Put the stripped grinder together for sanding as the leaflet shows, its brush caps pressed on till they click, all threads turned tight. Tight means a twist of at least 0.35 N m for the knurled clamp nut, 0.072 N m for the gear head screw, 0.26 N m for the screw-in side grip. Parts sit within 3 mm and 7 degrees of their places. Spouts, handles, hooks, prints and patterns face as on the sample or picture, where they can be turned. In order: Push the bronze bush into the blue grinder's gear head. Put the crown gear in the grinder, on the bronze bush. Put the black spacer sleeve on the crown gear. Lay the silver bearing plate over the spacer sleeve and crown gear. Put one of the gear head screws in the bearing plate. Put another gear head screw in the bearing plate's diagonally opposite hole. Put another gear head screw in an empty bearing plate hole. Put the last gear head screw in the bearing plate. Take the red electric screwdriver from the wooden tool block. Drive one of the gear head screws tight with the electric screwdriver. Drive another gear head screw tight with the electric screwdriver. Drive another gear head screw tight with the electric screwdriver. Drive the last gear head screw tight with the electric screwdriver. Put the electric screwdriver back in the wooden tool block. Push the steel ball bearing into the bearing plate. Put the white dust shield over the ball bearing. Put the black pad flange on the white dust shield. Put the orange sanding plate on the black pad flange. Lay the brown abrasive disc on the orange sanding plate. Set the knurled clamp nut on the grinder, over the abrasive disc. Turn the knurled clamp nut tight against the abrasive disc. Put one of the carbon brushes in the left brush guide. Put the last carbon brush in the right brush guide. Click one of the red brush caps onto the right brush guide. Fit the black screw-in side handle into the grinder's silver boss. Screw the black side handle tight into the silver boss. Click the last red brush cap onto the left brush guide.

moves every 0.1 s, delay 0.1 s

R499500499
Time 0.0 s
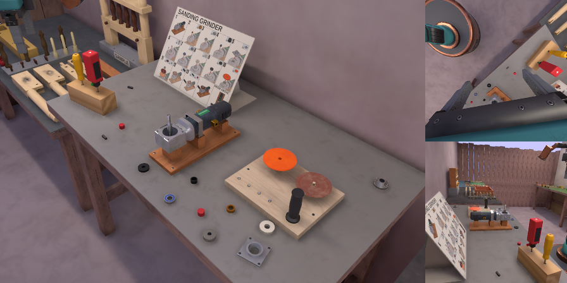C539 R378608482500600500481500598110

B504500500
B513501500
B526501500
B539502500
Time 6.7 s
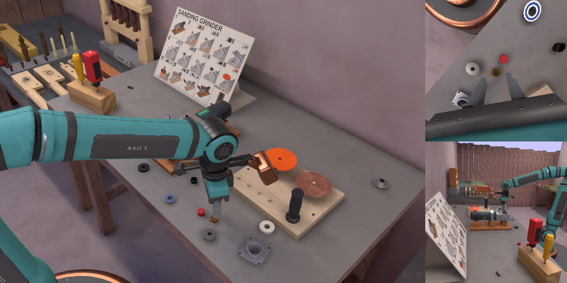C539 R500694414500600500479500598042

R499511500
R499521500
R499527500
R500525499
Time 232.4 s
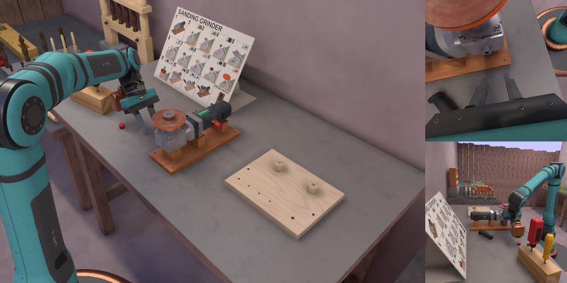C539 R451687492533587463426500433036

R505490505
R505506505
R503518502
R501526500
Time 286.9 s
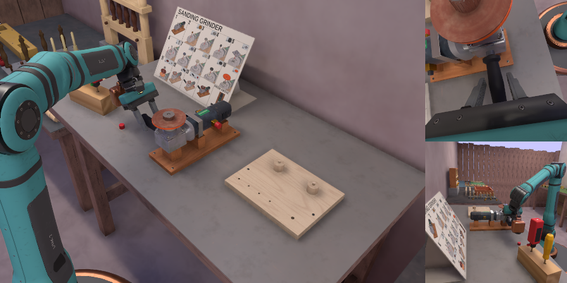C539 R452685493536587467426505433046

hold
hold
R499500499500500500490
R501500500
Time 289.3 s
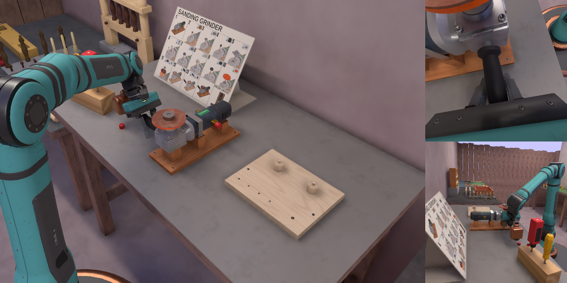C539 R452694492534587463426500433036

R496481496
R498472497
R498470497
R498477498
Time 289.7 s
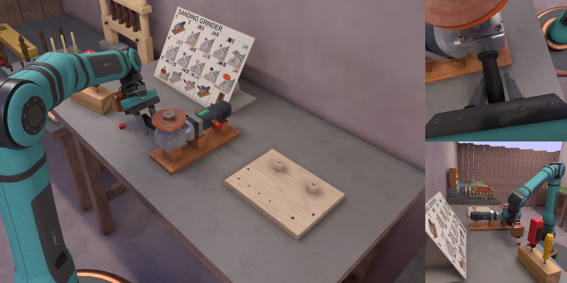C539 R451689492534587463426500433036

R498486498
hold
hold
hold
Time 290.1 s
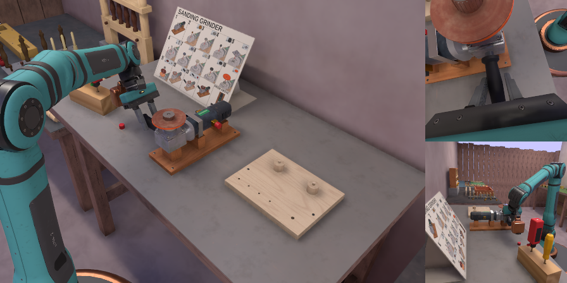C539 R451685492534587463426500433036

R501499501
R504500504
R504509504
R503519502
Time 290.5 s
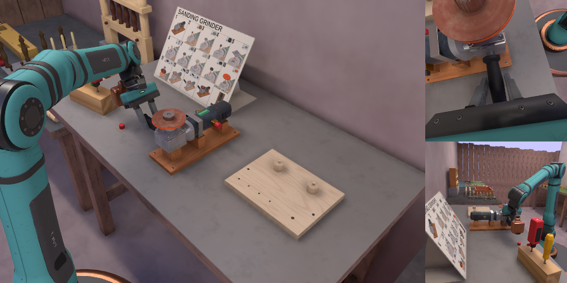C539 R452685493534587463426500433036

R501526500
R500528499
R497521497
R494510494
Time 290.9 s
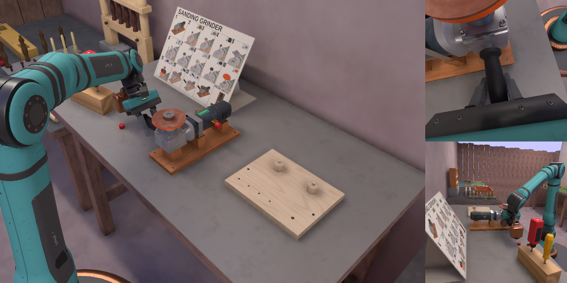C539 R452693493534587463426500433036

R494495494
R496481496
R498472497
R498469498
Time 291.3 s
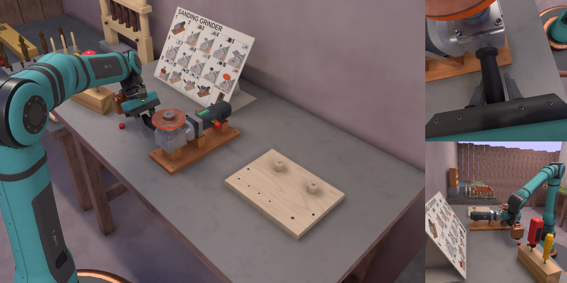C539 R451691492534587463426500433036

R501477501
R504489503
R504505504
R503518502
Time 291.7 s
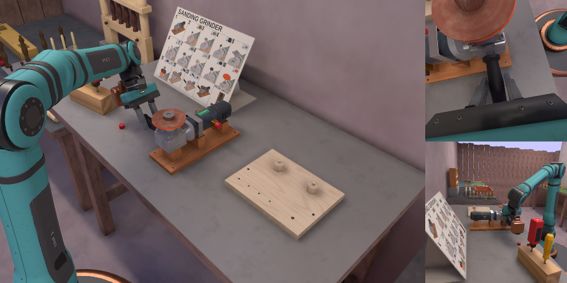C539 R452685493534587463426500433036

R501526500
R500528500
R497521497
R494510495
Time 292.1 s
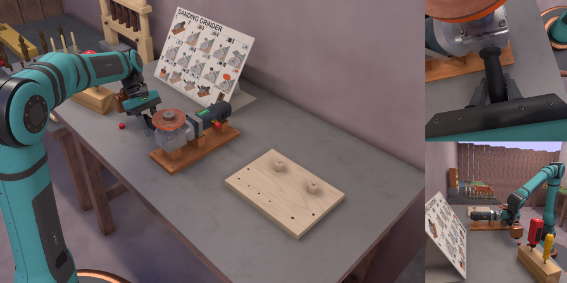C539 R452694493534587463426500433036

R494494494
R496481496
R498472497
R498470498
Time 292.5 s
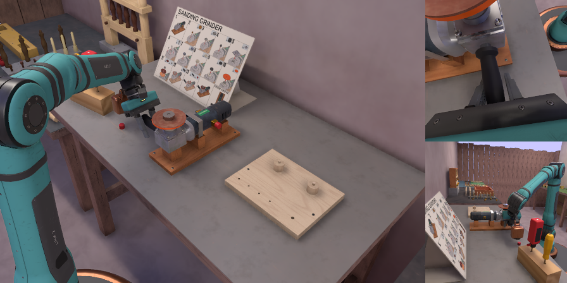C539 R451691492534587463426500433036

R501477501
R504488503
R504505504
R503518502
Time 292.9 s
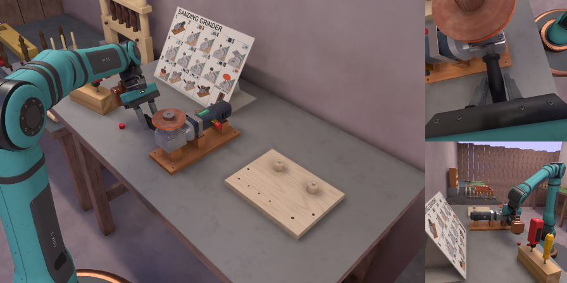C539 R452685493534587463426500433036

R501526500
R500528499
R497521497
R494510494
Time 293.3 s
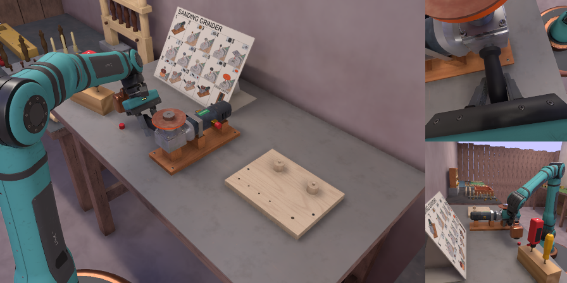C539 R452693493534587463426500433036

R494495494
R496481496
R498472497
R498469498
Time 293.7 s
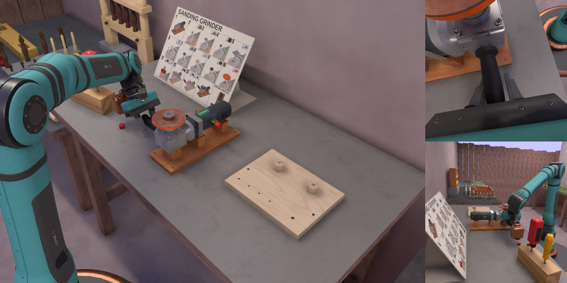C539 R451691492534587463426500433036

R501477501
R504489503
R504505504
R503518502
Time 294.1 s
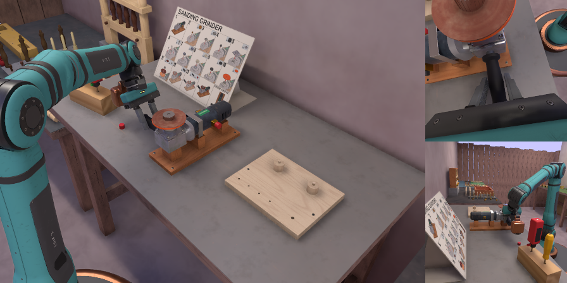C539 R452685493534587463426500433036

R501526500
R500528500
R497521497
R494510494
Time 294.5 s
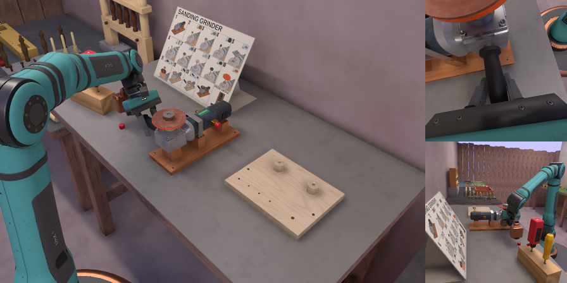C539 R452694493534587463426500433036

R494494494
R496481496
R498472497
R498470498
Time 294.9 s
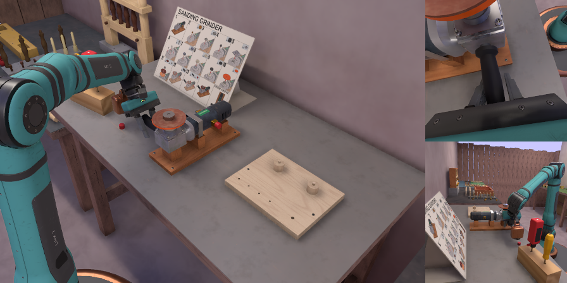C539 R451691492534586463426500433037

R501476501
R503485504
R504503504
R503518503
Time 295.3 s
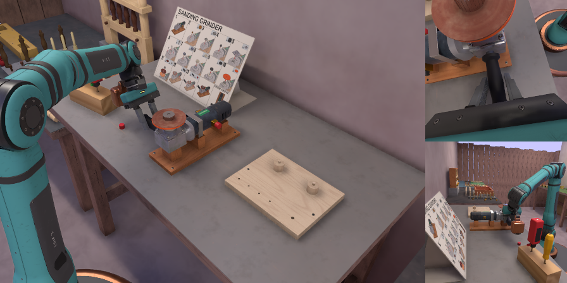C539 R452685493534587463426500433036

R501526500
R501530500
R501523499
hold
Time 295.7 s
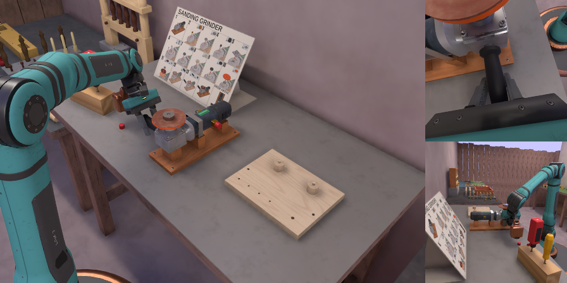C539 R452693493533587463426500433036

hold
hold
hold
R500500498497500503500
R499496497493500507500
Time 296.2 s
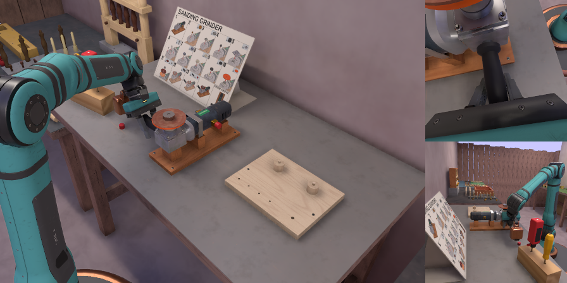C539 R452694493534587463426500433036

R497491496489500512500
R496486495487501514500
R496485495488501514500
R496486496490501511488
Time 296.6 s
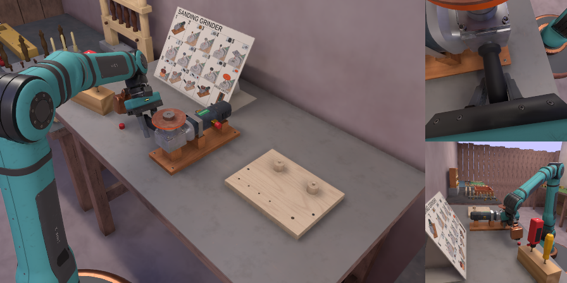C539 R451692492523585453427483433036

R497491498494501507500
R499495499497500504500
hold
R500495500500500500492
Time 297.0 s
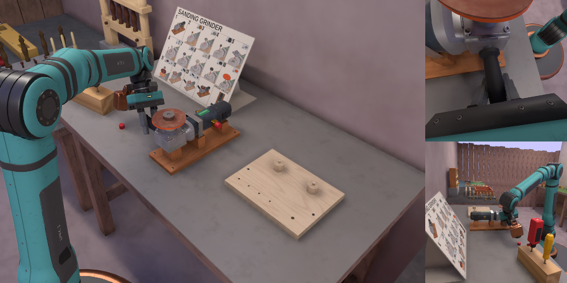C539 R450690491516584448429473435030

R501496500502501497500
R501496501506501493500
R502496502511500488500
R503496503515500484500
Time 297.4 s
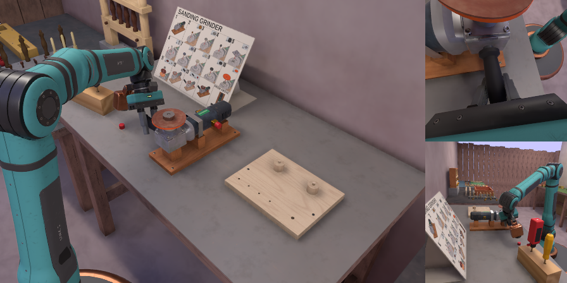C539 R450690491518584449428475435030

R504496503517500482500
R504497503519500480500
R503497503519500480500
R503498504519499480500
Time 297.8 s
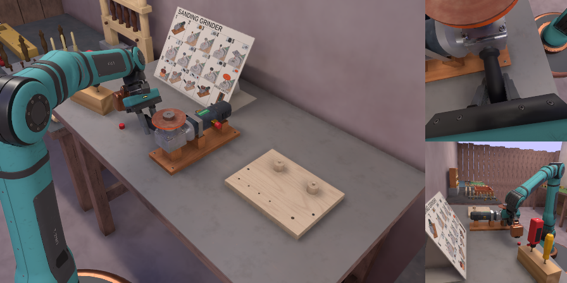C539 R452690492531586460426496433031

R503498503518499482500
R502499502514499485500
R501498501510500490500
hold
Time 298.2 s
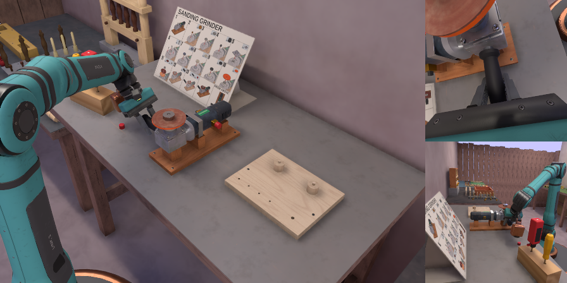C539 R453690493547585476428521434031

hold
hold
R499500499500500500500
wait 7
R499500499500500500518
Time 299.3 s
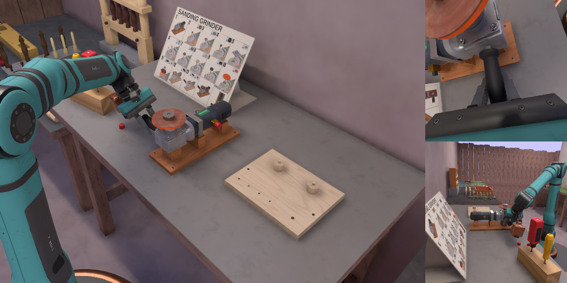C539 R453690494549584477428524435030

hold
hold
R500499499
hold
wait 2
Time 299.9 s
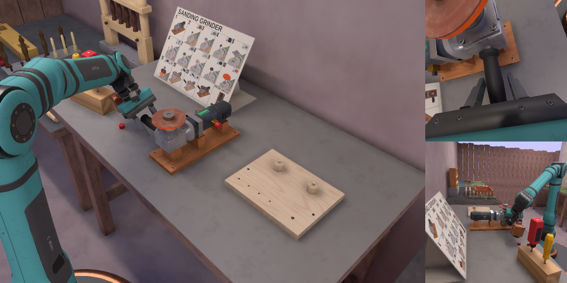C539 R453690494549584477428524435048

R493488502502500497500
R485475505503500497500
R475461510506502499500
R469454514509503503500
R463452519518507509500
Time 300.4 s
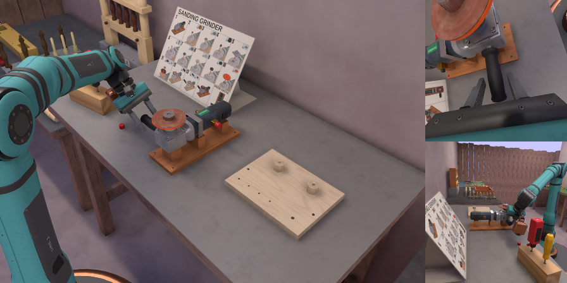C539 R448681496550584480428528437048

R460455523527511515500
R456461528533513519500
R454471531536514520490
R456491532535513520500
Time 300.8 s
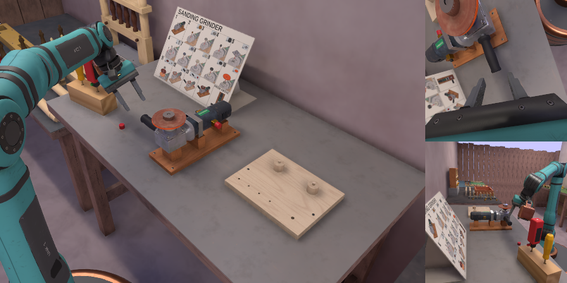C539 R436668503537593498418532452048

R461512530534513519500
R470534526535513519500
R478548521537514520500
R486555516538515521500
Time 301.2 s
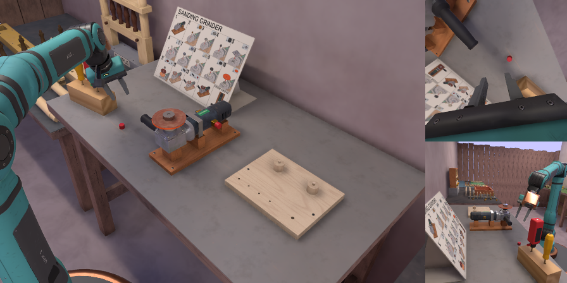C539 R423669513519593531406527477038

R492556512537514521500
R497550507530512517500
R500541503522509512500
R501527501513505507500
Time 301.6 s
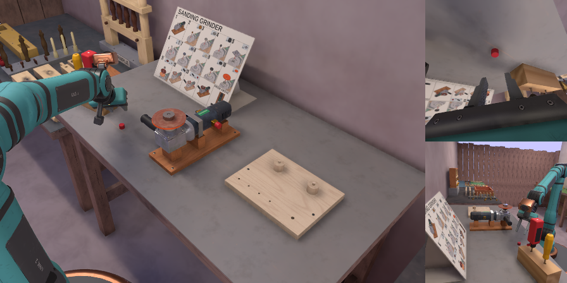C539 R419688519506574567400507502038

hold
hold
hold
hold
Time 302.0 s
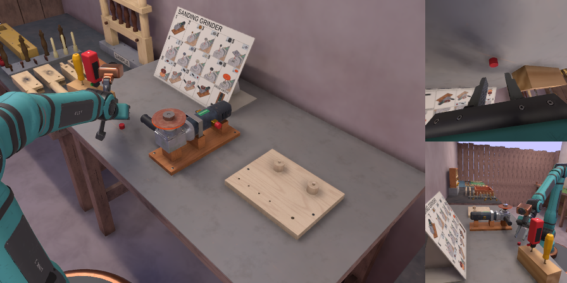C539 R420693519505569572400502505038

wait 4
R500501500
hold
hold
hold
R499509499499500501500
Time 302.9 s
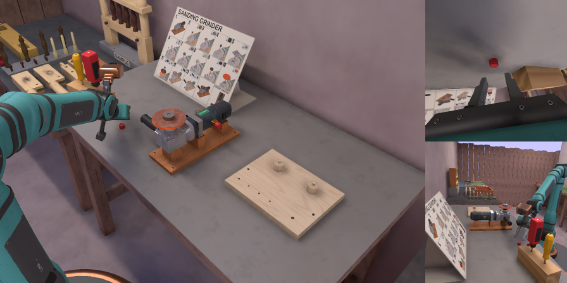C539 R420694519505569572400502505038

R498518498498500502500
R499524498498500502500
R499523499
R500516499
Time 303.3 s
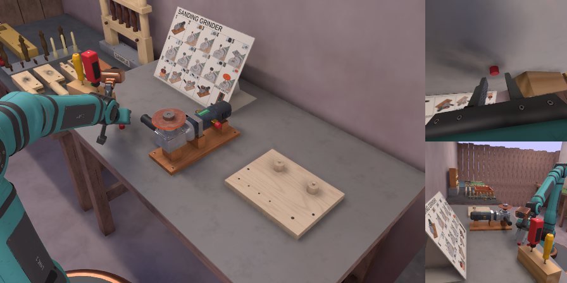C539 R419700519504570571400501505038

hold
hold
hold
hold
R499500500500500500472
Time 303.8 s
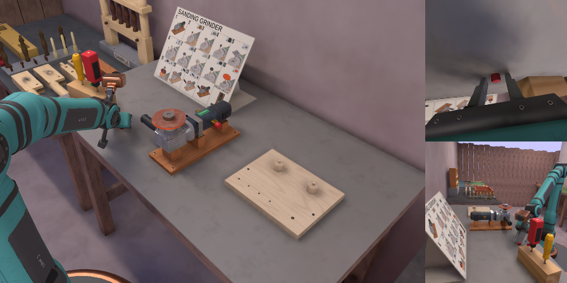C539 R420702519504570571400500505038

hold
hold
hold
R500493500499500500500
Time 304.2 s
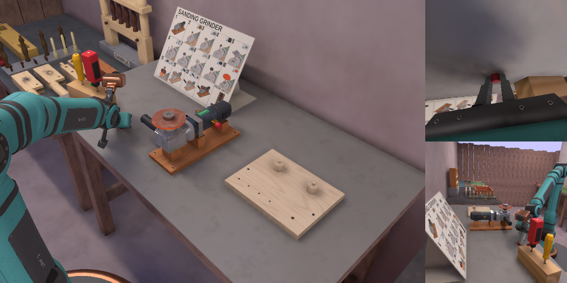C539 R419702519504571571400500505019

R501481501
R507472508492497497500
R517468518480492493500
R530471527469487489500
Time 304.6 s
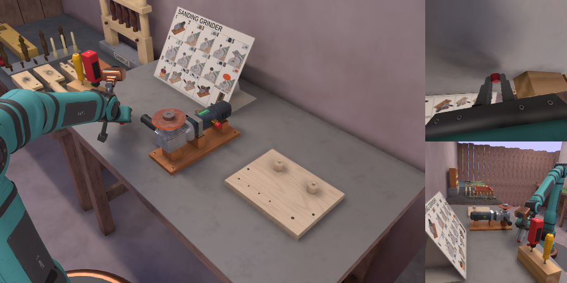C539 R421695521504576565400504502019

R541477532463485487500
R550482531460484486500
R557486527459484485500
R564489517459484485500
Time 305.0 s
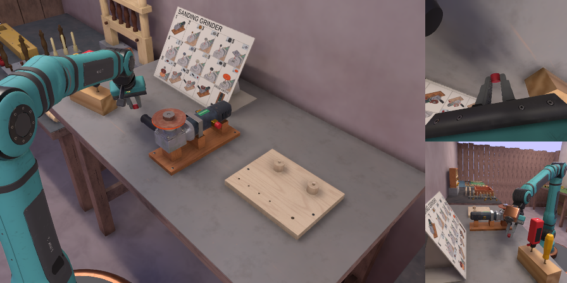C539 R436688532509596527403515479019

R569491504459484485500
R571493489459484485500
R571494476458483484500
R568494465458483484500
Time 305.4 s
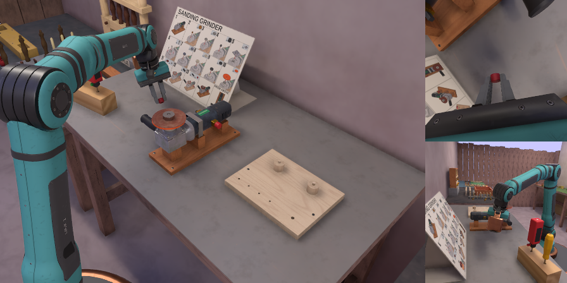C539 R457686532522597489411515457019

R565494458458483484500
R556494457463485486500
R545495460472489490500
R531497469482493493500
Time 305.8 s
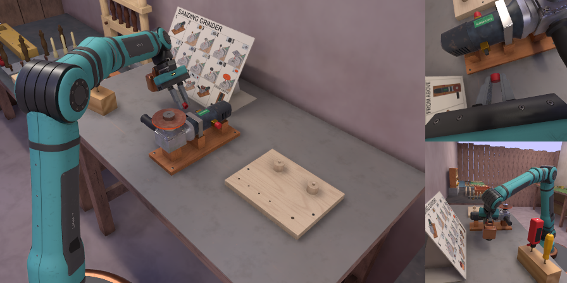C539 R479684517543576452424503435019

hold
R506500492
hold
hold
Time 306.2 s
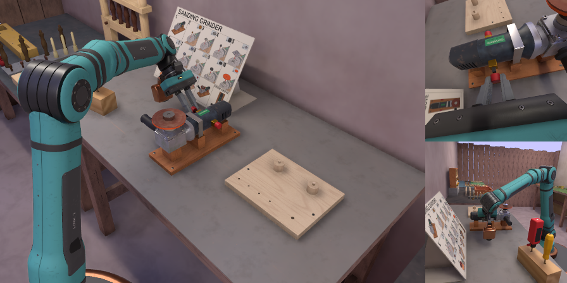C539 R484684513547571448426500433019

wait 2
R501499497
R503499495
R504499494
R504500493
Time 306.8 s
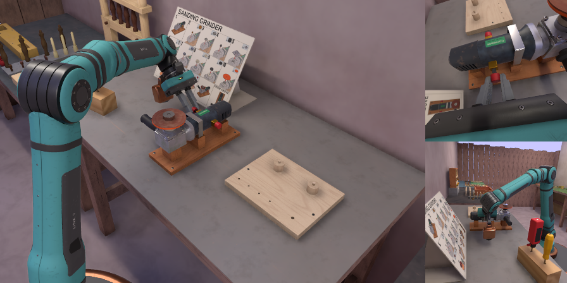C539 R485684512547571448426500433019

R504500494
R504500494
R504499494
R504500494
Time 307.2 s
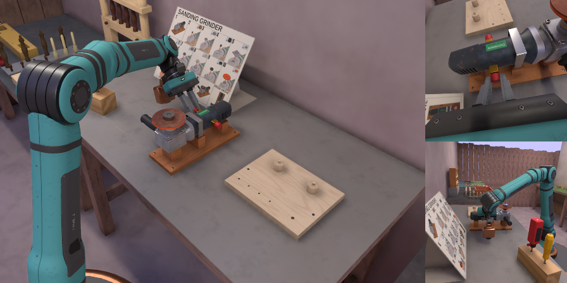C539 R486684510547571448426500433019

R503500494
hold
hold
R501500497
R501500499
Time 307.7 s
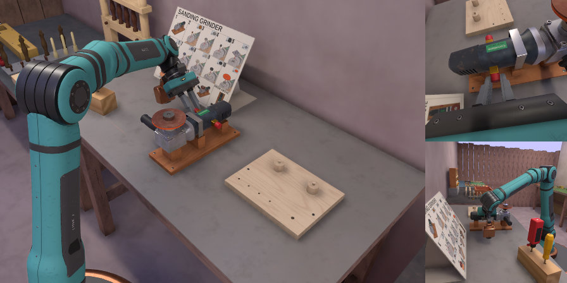C539 R486683510547571449426500433019

R501500500
R501500500500500500517
hold
R501500499
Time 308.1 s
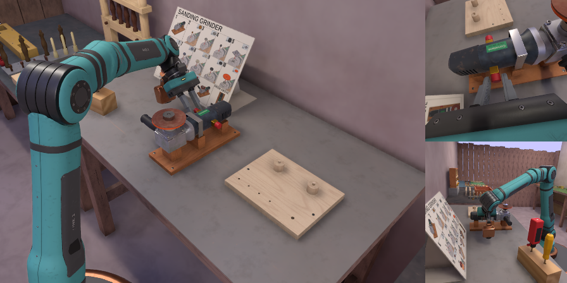C539 R487684510547571448426500433035

hold
hold
hold
hold
hold
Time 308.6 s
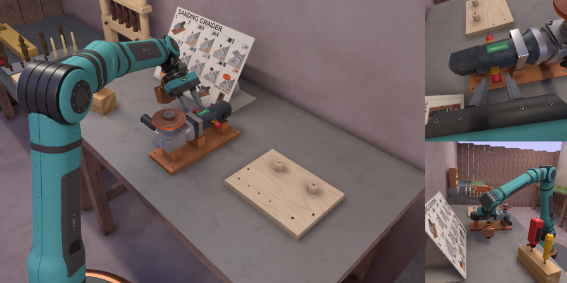C539 R487684510547571448426500433036

R494492504500500499524
R489483510
R485469515
R485459515
R489450511
